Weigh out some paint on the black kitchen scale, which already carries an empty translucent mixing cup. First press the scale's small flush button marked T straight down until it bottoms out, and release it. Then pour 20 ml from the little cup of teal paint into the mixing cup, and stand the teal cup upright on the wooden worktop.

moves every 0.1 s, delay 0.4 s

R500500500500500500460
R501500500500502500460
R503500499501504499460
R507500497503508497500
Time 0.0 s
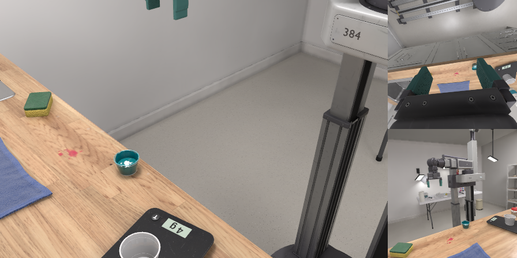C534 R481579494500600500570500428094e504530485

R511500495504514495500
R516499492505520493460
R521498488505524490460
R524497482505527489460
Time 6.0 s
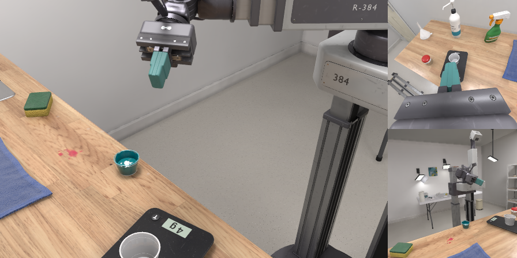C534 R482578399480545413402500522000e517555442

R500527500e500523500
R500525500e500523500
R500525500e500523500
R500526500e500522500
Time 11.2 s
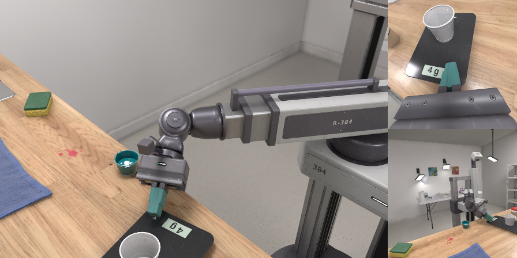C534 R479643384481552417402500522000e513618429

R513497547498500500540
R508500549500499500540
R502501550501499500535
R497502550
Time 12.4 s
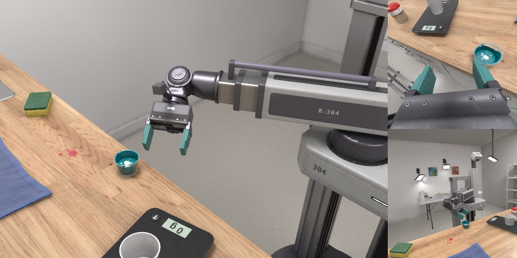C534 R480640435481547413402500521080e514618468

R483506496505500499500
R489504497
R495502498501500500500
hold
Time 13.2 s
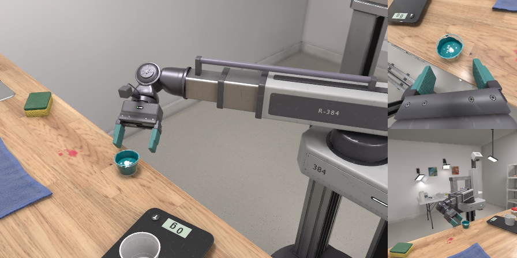C534 R462646441483557420402500520080e494618474

R496503479
R495503476502500499500
R495502477
R496502480502500500500
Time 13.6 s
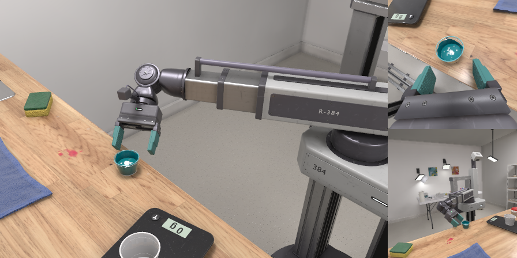C534 R462646439483558420402500520079e494618472

R497502483
R498501488501500500500
R498501492
hold
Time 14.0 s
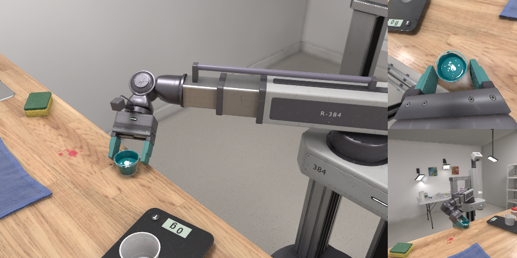C534 R460647430484560422402500520069e492618464

hold
hold
R500500500500500500497
hold
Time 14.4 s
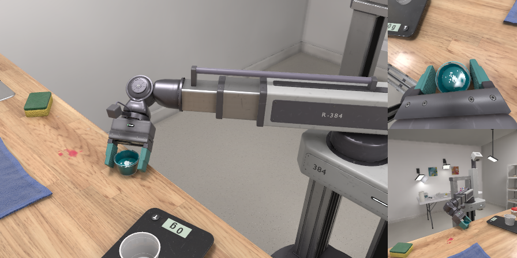C534 R459648424484562423402500520069e491618459

hold
hold
R500500500500500500497
hold
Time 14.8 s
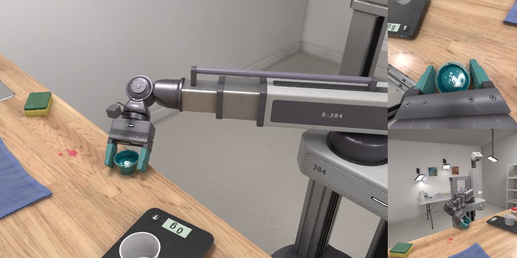C534 R459648424484562423402500520069e491618459

R500500500500500500497
hold
R500500500500500500497
hold
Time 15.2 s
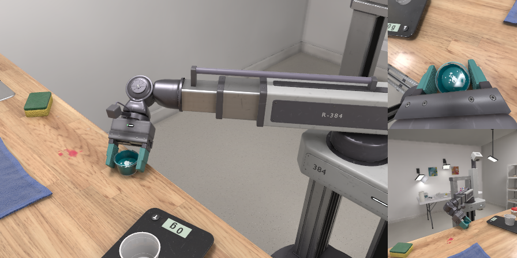C534 R459648424484562423402500520063e491618459

R500500500500500500497
hold
hold
hold
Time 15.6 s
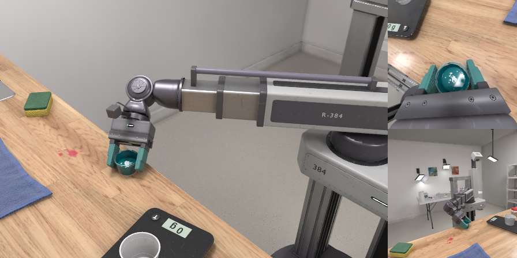C534 R459648424484562423402500520057e491618458

R500498500
R500494500e501494500
R500488500e501488500
R500481500e501482501
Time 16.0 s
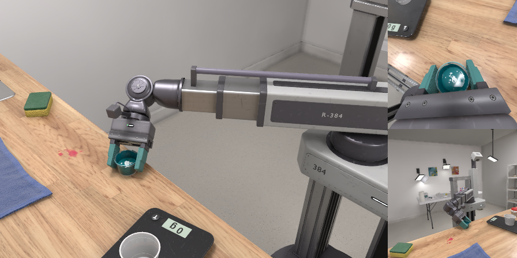C534 R459648424484562423402500520056e491618458

R500475500e501478501
R500470500e501477502
R500471500e501477502
R500472500e501478501
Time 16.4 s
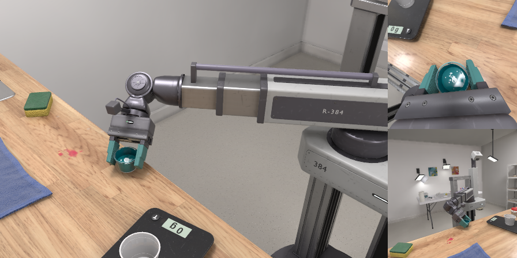C534 R459644424484562423402500520056e491615458

R500474500e501477500
R500474500e501478501
R500473500e501478501
R500474500e501477500
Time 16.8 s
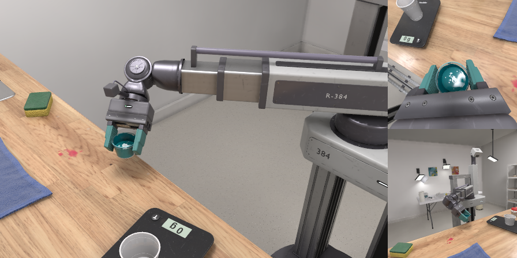C534 R459633424484560422402500520056e491605459

R500474500e501477501
R500473500e501477500
R500474500e501478501
R500475500e501477500
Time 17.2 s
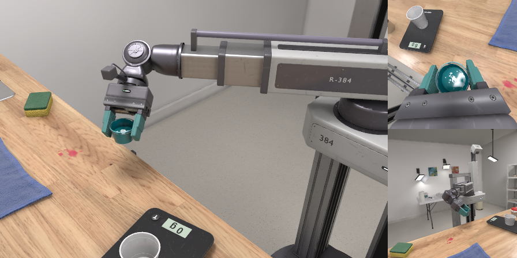C534 R459623424484560422402500520056e491595459

R500479500e500477499
R500486500e500484499
hold
hold
